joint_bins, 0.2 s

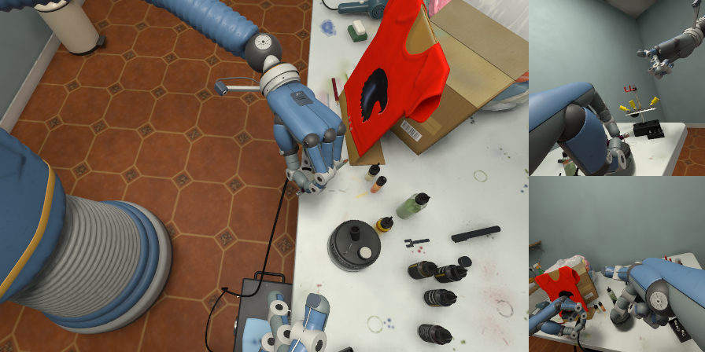R joints 118 43 50 92 -15 -12 7, 809 -108 306, -3 82 -57, 100 5 2, 0, tips 98 133 144, 31 83 200, 10 70 120, -18 65 106. L joints 78 43 92 73 -18 -27 -67, 866 133 171, 21 -64 -74, -61 51 -61, 0, tips 30 -59 175, 33 -87 178, 11 -72 102, -19 -69 90. Torso joints 177. Camera 817 -107 748, -8 41 -91, 99 12 -3

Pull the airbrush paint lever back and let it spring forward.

128 128 128 128 128 128 128 0 127 126 127 128 128 128 128 128 128 128 128 128 157 116 87 119 118 136 166 0 128 128 128 128 128 128 128 128 128 128 128 128 128
